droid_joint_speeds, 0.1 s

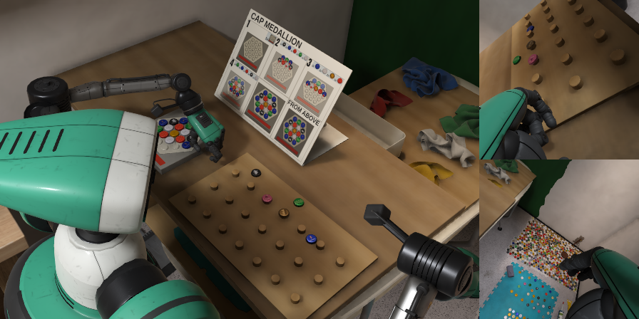R joints 34 106 13 103 106 -87 16, 409 -422 1225, 0 0 -100, 100 0 0, 96, tips 15 -12 123, 21 106 124, 4 106 125, -13 107 122, -28 104 102. L joints 86 80 -84 98 120 -68 -67, 459 326 896, -1 2 -100, -21 98 2, 23, tips 17 -20 107, 16 -73 108, 6 -43 74, -10 -41 65, -22 -39 59. Torso joints 223. Base. Camera -70 -586 1914, 41 58 -70, 82 -57 0

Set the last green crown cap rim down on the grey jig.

[0.01, -0.01, 0.00, 0.00, 0.00, -0.01, 0.00, 0.00, 0.000, 0.000, 0.000, 0.000, 0.000, 0.000, 0.000, 0.000, 0.000, 0.000, 0.000, 0.000, 0.000, 0.000, 0.000, 0.00, -0.44, 0.06, 0.04, -0.27, 0.22, 0.63, 0.75, 0.000, 0.000, 0.000, 0.000, 0.000, 0.000, 0.000, 0.000, 0.000, 0.000, 0.000, 0.000, 0.000, 0.000, 0.000, 0.000, 0.000, 0.000, 0.00]
